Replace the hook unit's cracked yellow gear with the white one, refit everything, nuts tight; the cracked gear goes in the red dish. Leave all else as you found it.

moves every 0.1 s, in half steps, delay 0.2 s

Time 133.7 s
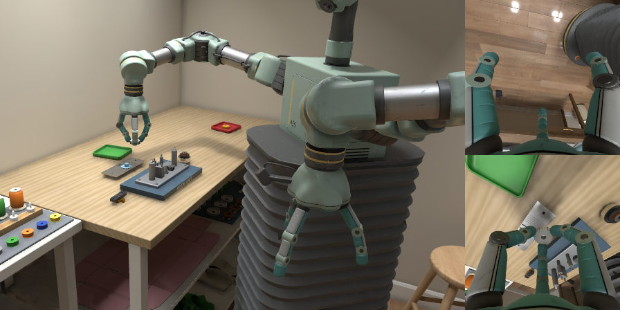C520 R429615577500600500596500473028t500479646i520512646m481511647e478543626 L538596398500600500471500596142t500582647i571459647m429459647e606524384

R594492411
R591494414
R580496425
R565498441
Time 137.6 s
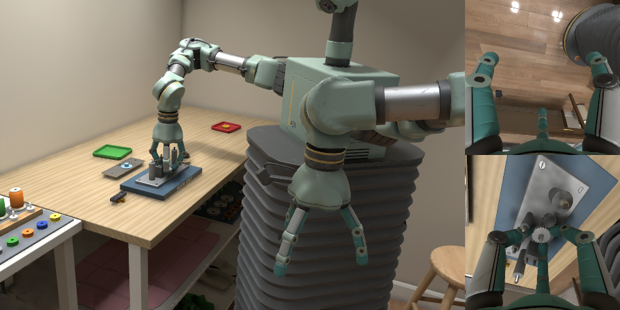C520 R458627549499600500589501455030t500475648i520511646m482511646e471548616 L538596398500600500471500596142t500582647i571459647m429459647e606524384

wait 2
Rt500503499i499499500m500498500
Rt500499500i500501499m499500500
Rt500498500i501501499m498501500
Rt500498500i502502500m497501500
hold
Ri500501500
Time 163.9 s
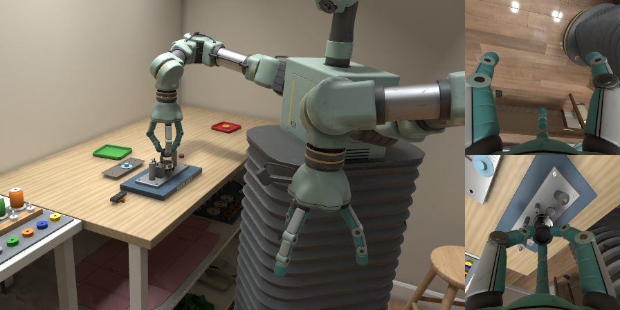C520 R457612549500600500597500475029t500478646i520511646m480512646e473544618 L538596398500600500471500596142t500582647i571459647m429459647e606524385

R501526504
R501532504
R502528502
R502522502
R502518502
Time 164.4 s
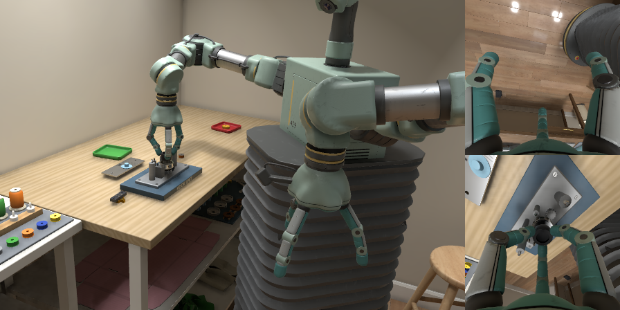C520 R457615550500600500597499475029t500478646i520511646m480512646e473546618 L538596398500600500471500596142t500582647i571459647m429459647e606524384

hold
hold
hold
hold
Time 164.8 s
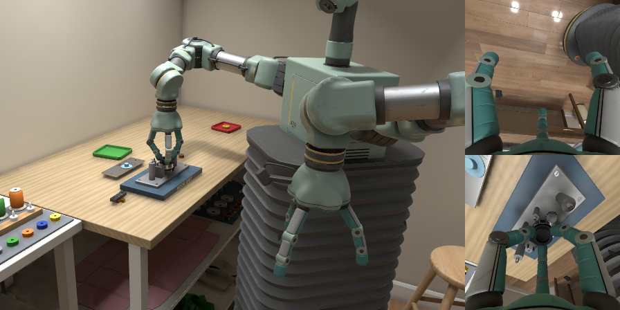C520 R457619550500600500597500475029t500478646i520511646m480512646e472548618 L538596398500600500471500596142t500582647i571459647m429459647e606524384

Rt500503499i497498499m503498499
Rt500500501i499500500m501500500
Rt500498500i501501500m499501500
Ri502501500m498501500
Rt500499499
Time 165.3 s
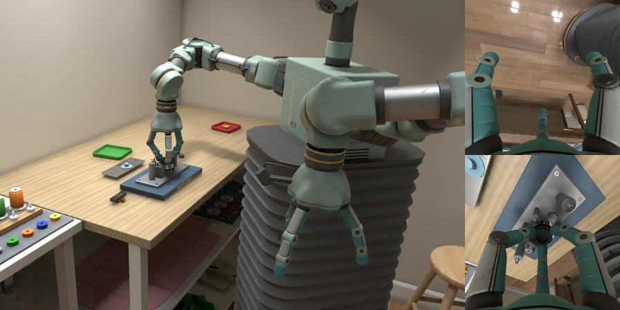C520 R457619550500600500597500475031t500477647i520512647m479512646e472548618 L538596398500600500471500596142t500582647i571459647m429459647e606524384

hold
Rt500495500i504502500m497502500
Rt500495500
R502486500i503502500
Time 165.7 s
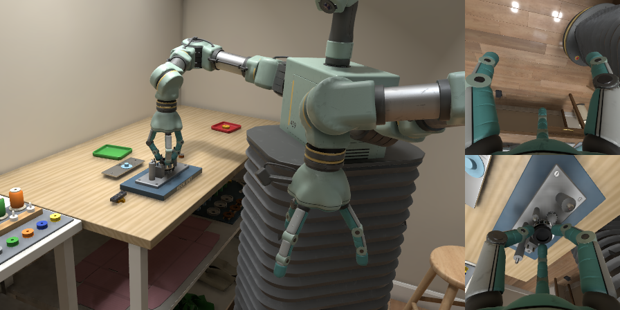C520 R457619550500600500597500475034t500476646i522513647m478513646e472548618 L538596398500600500471500596142t500582647i571459647m429459647e606524384

R502466500t500498500
R501450504500496500500t500502500i497498499m502498500
R503446510500488500500t500506499i492496498m507496498
R504456531500478500500t500501500i499499500m501499500
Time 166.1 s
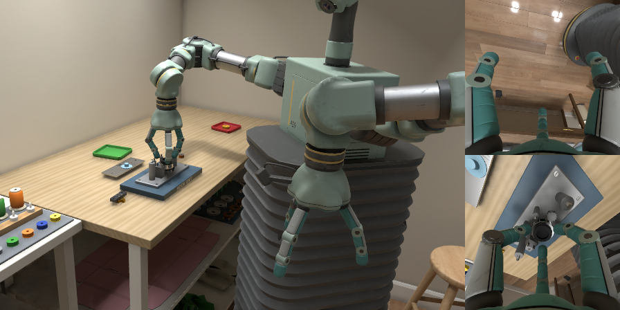C520 R457616550500600500597499475042t500471646i525514647m475515646e472547618 L538596398500600500471500596142t500582647i571459647m429459647e606524384

R507468562500466500500t500503499i495497498m505497498
R509482594500458500500t500499501i502501501m498501501
R511488619500452500500m499501501e576494588
R513492631500450500500e588502592
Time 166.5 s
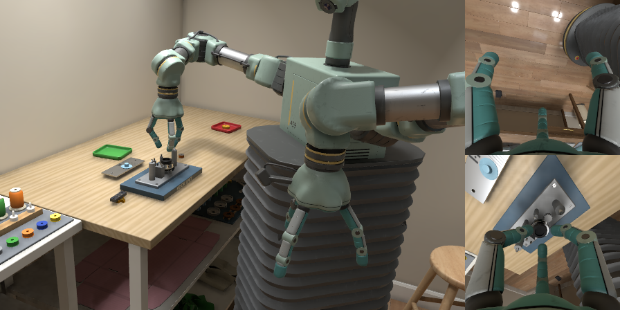C520 R458609556500600500599500488032t500475646i520512645m479512645e476543622 L538596398500600500471500596142t500582647i571459647m429459647e606524384

R513494635500450500500e594516590
R513496633500450500500e597528585
R513498631502450500500
R513510621502450500500
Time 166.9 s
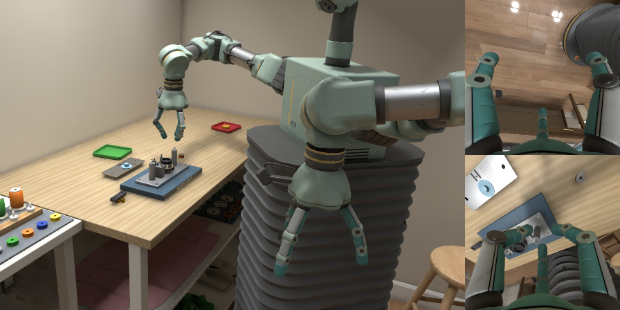C520 R459608577500600499599500516035t500474647i522513646m478513646e490544638 L538595398500600500471500596142t500582647i571459647m429459647e606524384

R511532605502450500500
R508562582500450500500
R506592557502450500500
R505604535502450500500
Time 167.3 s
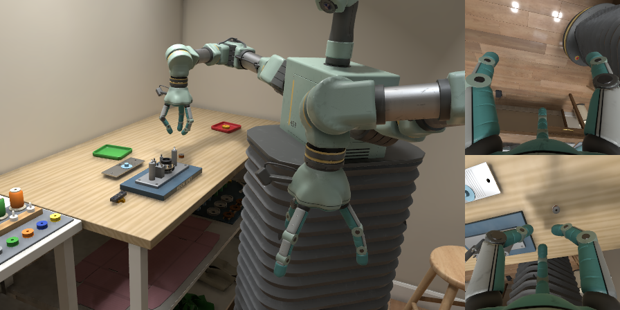C520 R461611597500600500590500543035t500474647i522513646m478513646e505550649 L538595398500600500471500596142t500582647i571459647m429459647e606524384

R503596519502450500500
R503570508500460500500
R504538503
R504514501500490502500
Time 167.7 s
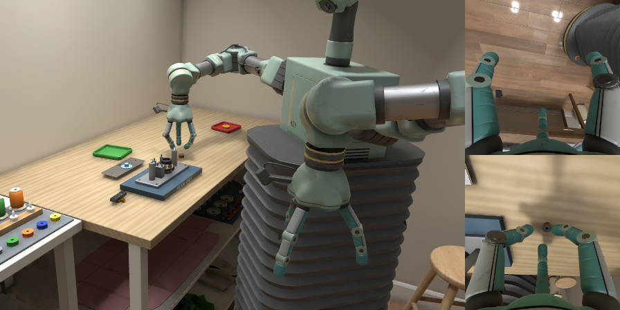C520 R461628603501600500574499567035t500474647i522513646m478513647e510556652 L538595398500600500471500596142t500582647i571459647m429459647e606524384

hold
hold
hold
hold
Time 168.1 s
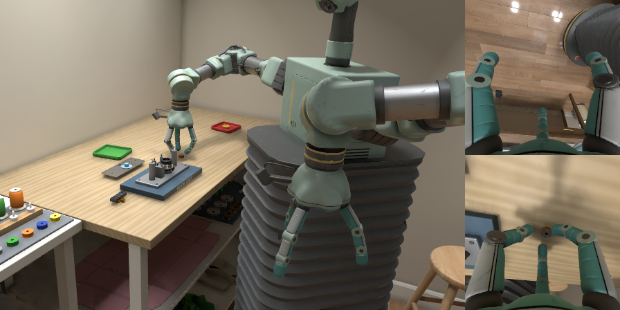C520 R462631603500600500569500573035t500474647i522513646m478513647e509556652 L538596398500600500471500596142t500582647i571459647m429459647e606524384

hold
R500496500
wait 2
R500506498
R500516498500502500500
R502522498
R502520500t500505500i497498500m503498500
R502514500t500509500i493496500m507496500
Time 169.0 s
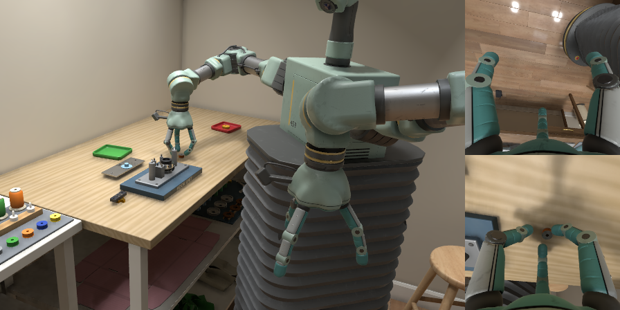C520 R461633603500600500569500572035t500474647i522513646m478513647e509556652 L538595398500600500471500596142t500582647i571459647m429459647e606524384

R502506500500498500500t500504498i495497498m505497498
Rt500503500i498499500m502499500
Rt500504500i496498500m504498500
Rt500503501i497499501m502498501
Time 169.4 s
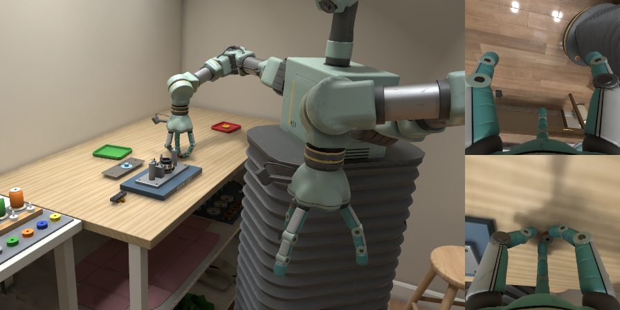C520 R461635603500600500569499572023t500480646i517510646m483510646e508557651 L538595398500600500471500596142t500582647i571459647m429459647e606524384

Rt500504500i496498500m504498500
Rt500501499i498499499m502499499
Rt500502499i496498498m504499498
R502494502495500503500t500501499
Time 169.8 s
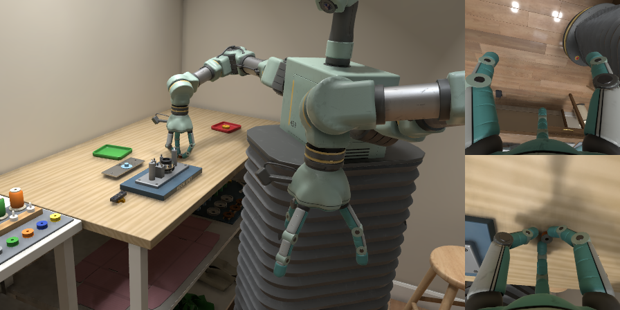C520 R461635603501600500569499573019t500484647i516509647m484509647e508557651 L538595398500600500471500596142t500582647i571459647m429459647e606524384

R502486502491500509500
R504480503483500518500
R505478505474500525500
R509480505469500530500
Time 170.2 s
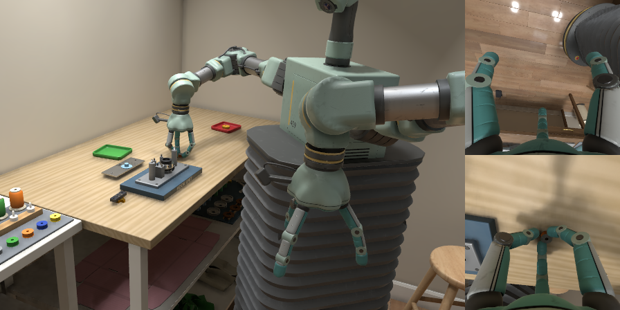C520 R461634603498600497569503573017t500485645i516508646m484508646e510557652 L538596398500600500471500596142t500582647i571459647m429459647e606524384

R509484507465500533500
R507488507465500535500
R507492507463500535500
R507494507463500535500
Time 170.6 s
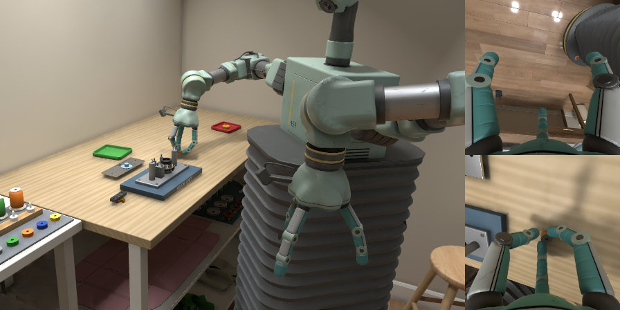C520 R462631603481596480566527570017t500485645i516508646m484508646e525562658 L538595398500600500471500596142t500582647i571459647m429459647e606524384

R507496507463500535500e603552503
R507498507465500535500e598558496
R507500507465500535500e593564489
R507502505465500535500e583568482
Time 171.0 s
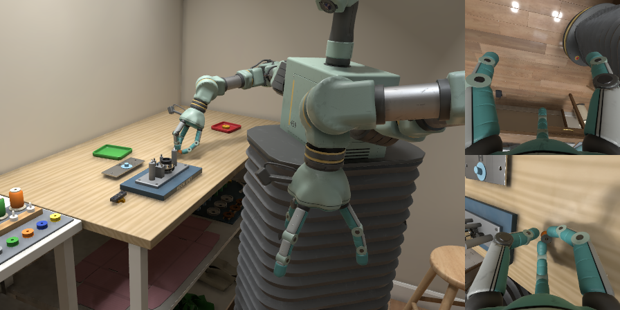C520 R462630604463584460558554561017t500485645i516508646m484508646e543569660 L538595398500600500471500596142t500582647i571459647m429459647e606524384

R507504505465500535500e580574475
R507504505465500533500e574586466
R507508507465500533500e569596457
R507510507463500533500
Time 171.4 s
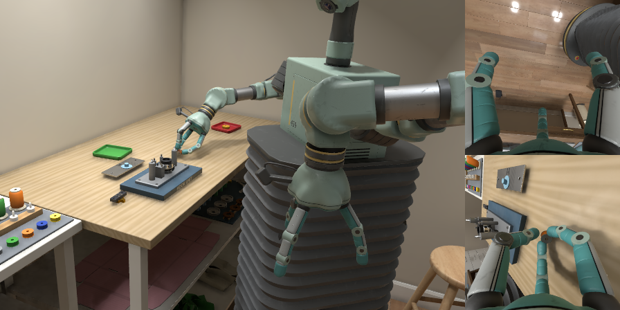C520 R462630604448565445545576548017t500485645i516508646m484508646e558580658 L538595398500600500471500596142t500582647i571459647m429459647e606524384

R507512505465500533500
R506510503472500528500
R504504501483500520500
R502500500493500509500
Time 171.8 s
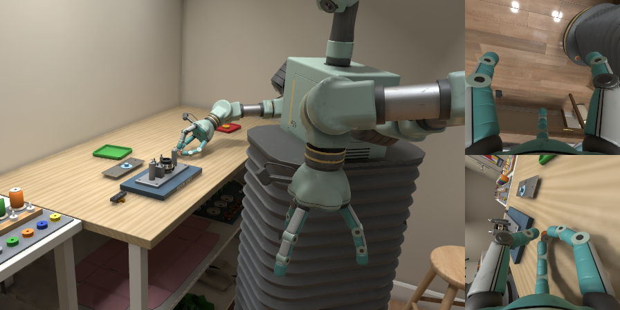C520 R463632605438542434529591530017t500485645i516508646m484508646e568597650 L538596398500600500471500596142t500582647i571459647m429459647e606524384

hold
hold
R502502500
R502504500
R502506500
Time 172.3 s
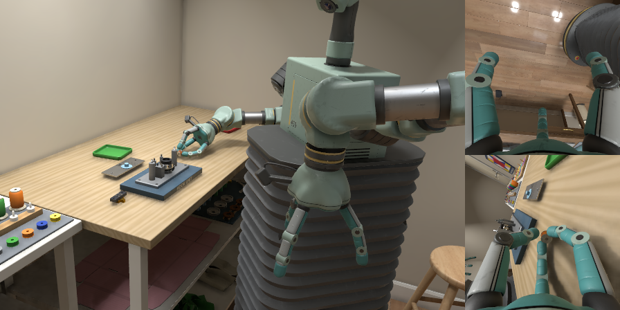C520 R463632605436534432524594525017t500485645i516508646m484508646e571604645 L538596398500600500471500596142t500582647i571459647m429459647e606524384

R502504502
Rt500498500i498500499m501500499
Rt500494501i502502500m498502500
R502498500t500492501i504503500m496503500
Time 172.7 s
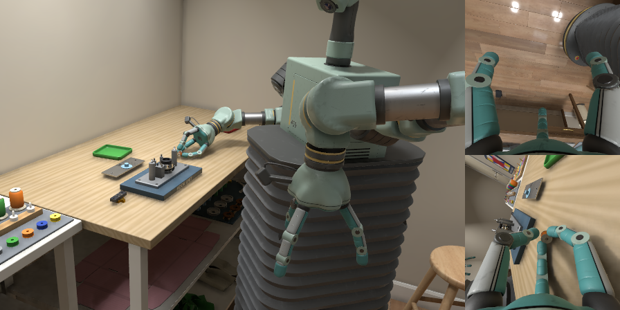C520 R463633605436535432524594525017t500485645i516508646m484508646e571604645 L538596398500600500471500596142t500582647i571459647m429459647e606524384

Ri504503500m496503500
hold
Rm499501500
hold
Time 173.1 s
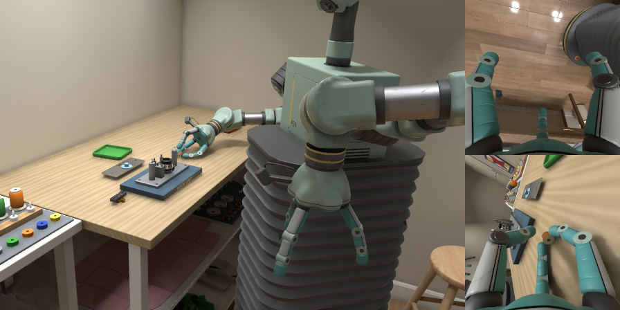C520 R463633605436535432524594525027t500478646i519510646m481510646e571604645 L538596398500600500471500596142t500582647i571459647m429459647e606524384

hold
R500494500509500491500t500497500i502502500m498502500
R498490498519500481500
R498486498528500472500
R499484496533500468500e449390559
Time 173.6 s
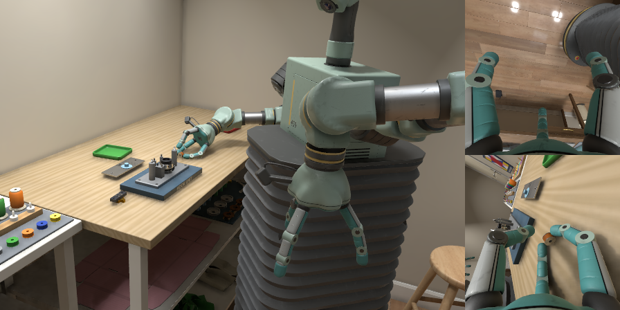C520 R463633605436538433526593527032t500476646i521512646m479512646e571604645 L538596398500600500471500596142t500582647i571459647m429459647e606524384

R499484496535500467500
R499486496535500467500
R498488498535500467500
R500492500535500467500
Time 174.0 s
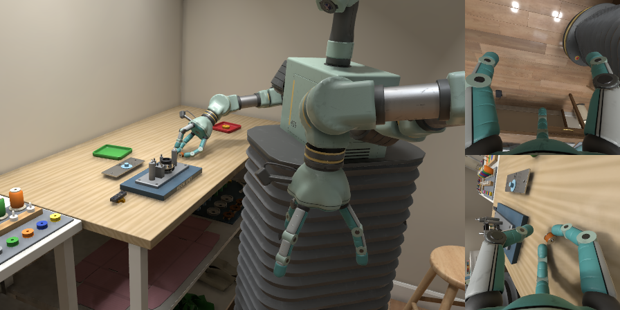C520 R463632605446561442542580544035t500474646i522513646m478513646e564586655 L538596398500600500471500596142t500582647i571459647m429459647e606524384

R500492500535500467500
R500494502535500467500
R500494502535500467500
R500496500535500467500
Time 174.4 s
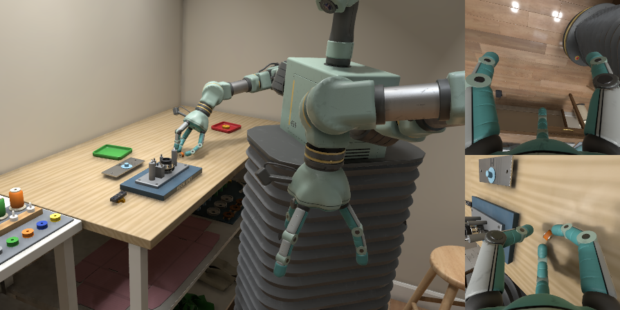C520 R463631605459580457555559559035t500474646i522513646m478513646e551571660 L538595398500600500471500596142t500582647i571459647m429459647e606524384

R500498500535500467500
R500498500535500467500
R500500502535500465500
R500500500535500467500
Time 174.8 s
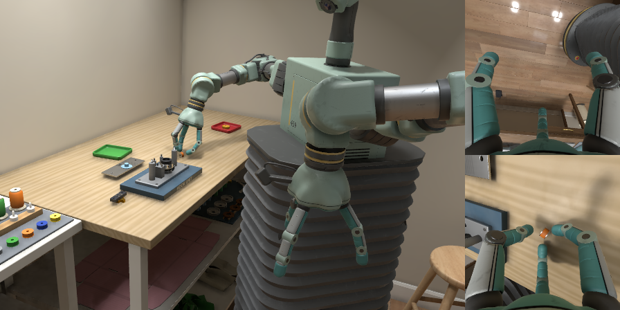C520 R463632606476594474564535568035t500474646i522513646m478513646e536564660 L538595398500600500471500596142t500582647i571459647m429459647e606524384

R502500500533500468500
R502498500528500474500
R502498500519500483500
hold
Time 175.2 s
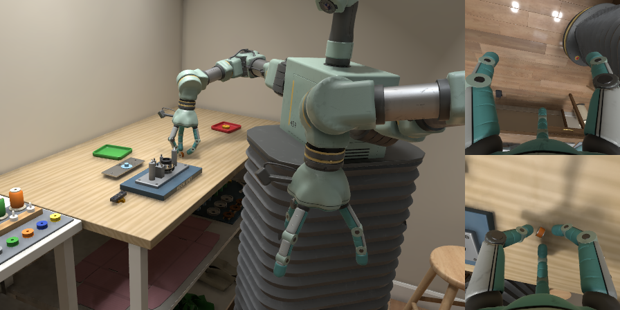C520 R464632606495600494568508573035t500474646i522513646m478513646e520560656 L538596398500600500471500596142t500582647i571459647m429459647e606524384

hold
hold
R507498505
R513498510
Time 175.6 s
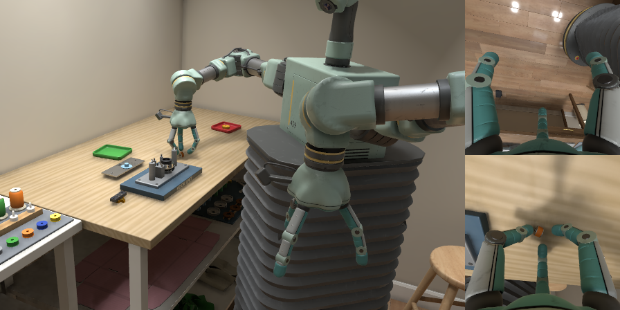C520 R464632607501600500569500573035t500474646i522513646m478513646e514559654 L538596398500600500471500596142t500582647i571459647m429459647e606524384

R516498514
R518498515
R518498515
R516498514
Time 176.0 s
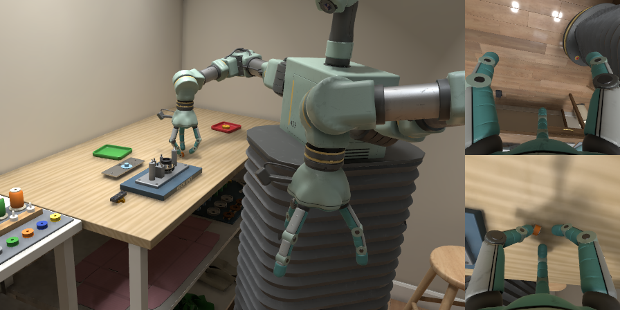C520 R465632608500600500569500573035t500474646i522513646m478513646e516559655 L538595398500600500471500596142t500582647i571459647m429459647e606524384

R513498510
R507498505
hold
hold
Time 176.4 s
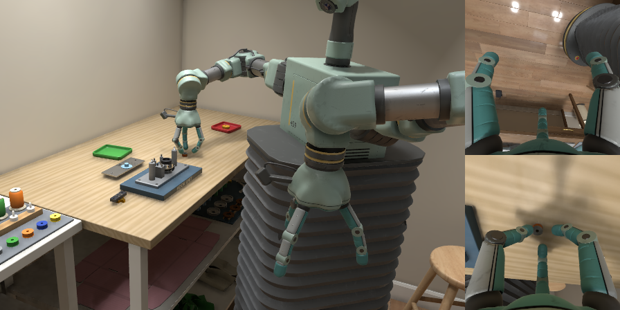C520 R468632610500600500569500573035t500474646i522513646m478513646e519559656 L538595398500600500471500596142t500582647i571459647m429459647e606524384

R495500493500512500500
R490502488500526500500t500503499i496497499m504498499
R488510486500536500500t500502500i499499500m501499500
R493516493500536500500t500503499i496498499m503498499
R498514498500528500500t500502501i498499501m501499501
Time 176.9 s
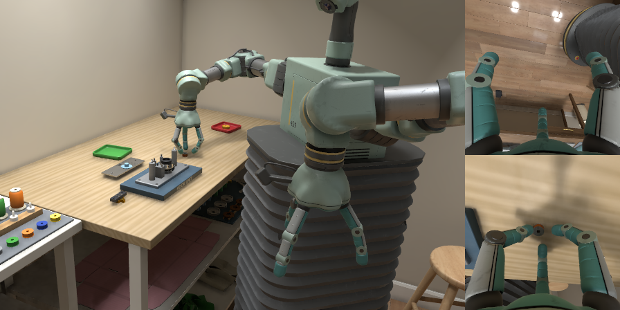C520 R467633609500600500572500569034t500474646i522513646m478513646e518559656 L538595398500600500471500596142t500582647i571459647m429459647e606524384

R502506500500518500500t500510501i491495501m508495501
Rt500510501i491495501m509495501
R502498500t500509500i493496500
Rt500504498i494496497m505497497
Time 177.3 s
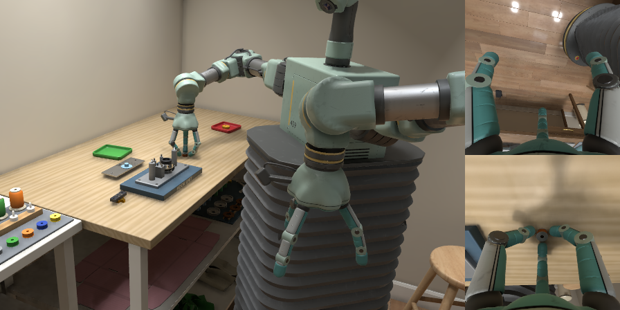C520 R466635608501600500583500555026t500479647i518511647m481511647e516559655 L538596398500600500471500596142t500582647i571459647m429459647e606524384

Ri494496496m505497496
hold
Ri495497497
R502486500500504500500t500504498m504498498
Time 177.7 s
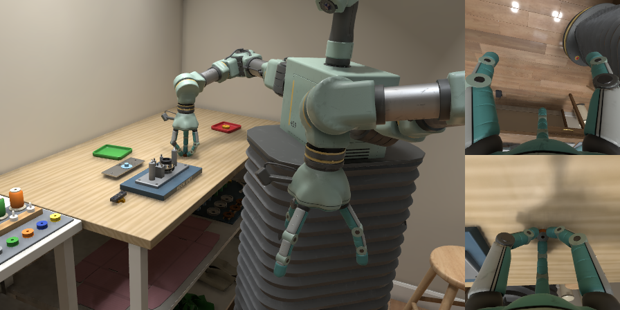C520 R466635608501600500584500554015t500484647i514508647m486508647e516559655 L538596398500600500471500596142t500582647i571459647m429459647e606524384

R502468498500510500500
R499440490500518502500
R497414477500528500500
R494400455500534500500
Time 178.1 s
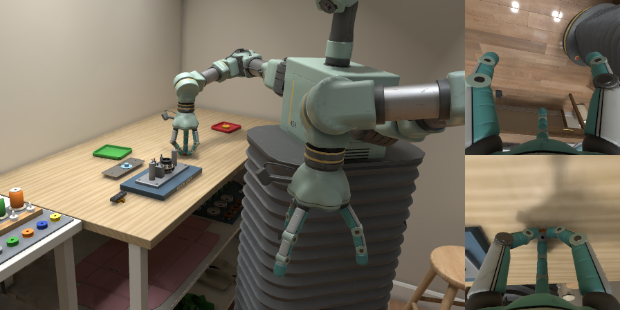C520 R466634608501600500585500552015t500484646i514508647m486508646e516559655 L538595398500600500471500596142t500582647i571459647m429459647e606524384

R490402428500536500500
R488416405500536500500e421462462 Le496500499
R486434389500536500500
R483448382500538500500
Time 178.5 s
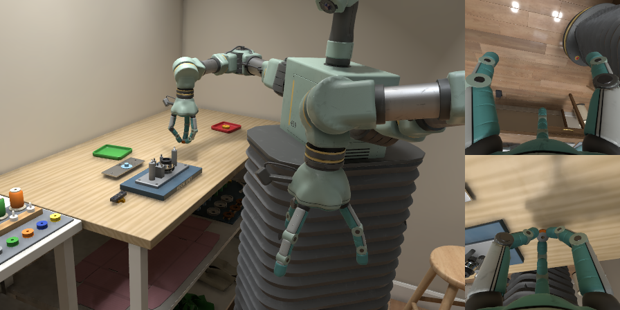C520 R465619602500600499593500537015t500484646i514508647m486508646e513557654 L538595398500600500471500596142t500582647i571459647m429459647e606524384

R484464376500538500500
R482474372500538500500
R483484370500538500500
R483492370498538500500
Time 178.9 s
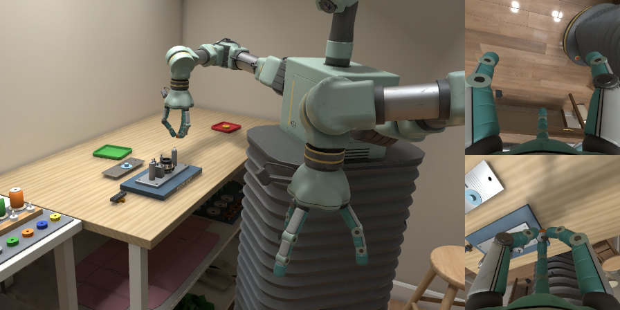C520 R462609583500600500599500516015t500484646i514508647m486508646e497550644 L538596398500600500471500596142t500582647i571459647m429459647e606524384

R484502374498538500500
R486514391498538500500
R490528418498538500500
R495530451500532500500e466512455
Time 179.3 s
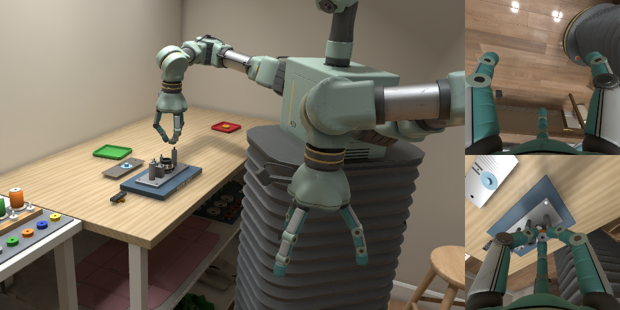C520 R459608561500600500600500494015t500484646i514508647m486508646e480547628 L538596398500600500471500596142t500582647i571459647m429459647e606524384

R499520478e483508477
R501508494
hold
hold
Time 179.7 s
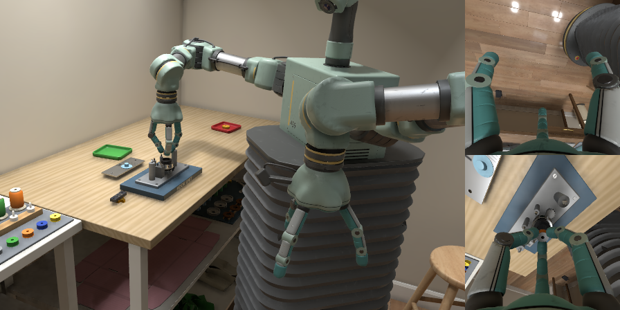C520 R457612550501600500597500476015t500484646i514508647m486508646e472549618 L538596398500600500471500596142t500582647i571459647m429459647e606524385

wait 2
Rm504499498
R501498504
hold
R501498504
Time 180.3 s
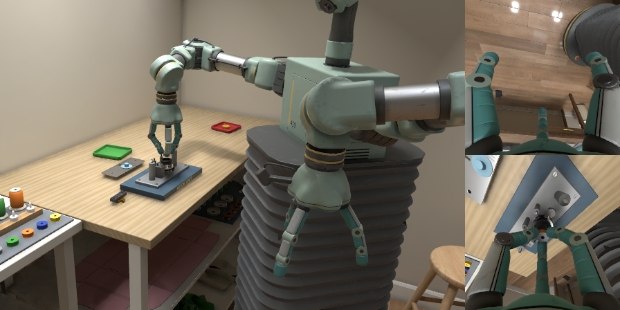C520 R457613549500600500597500475015t500484646i514508647m486508646e472549618 L538596398500600500471500596142t500582647i571459647m429459647e606524384

hold
hold
R501500504
R501502504
R501508504
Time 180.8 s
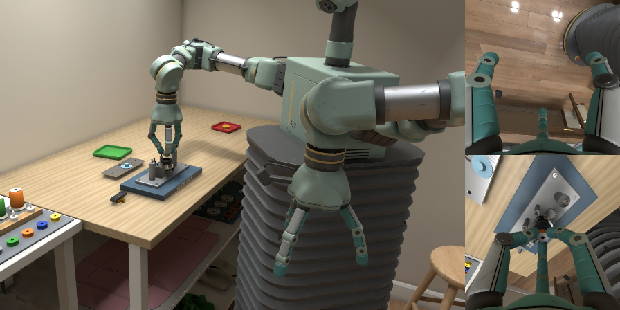C520 R457613550500600500597500475016t500485646i514508647m486508646e472549618 L538596398500600500471500596142t500582647i571459647m429459647e606524384

R502514502
R500518502
R500516502
R500510502
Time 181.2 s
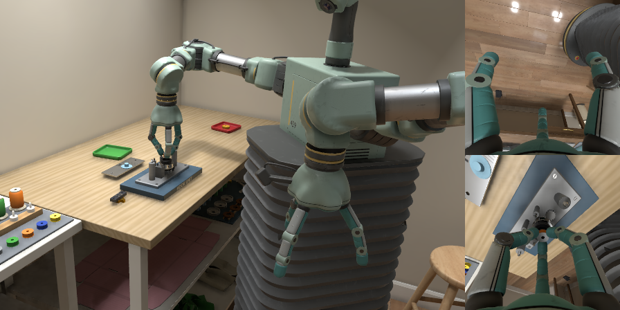C520 R457615550500600500597500475016t500485646i514508647m486508646e472550619 L538596398500600500471500596142t500582647i571459647m429459647e606524384

hold
hold
hold
R504498499
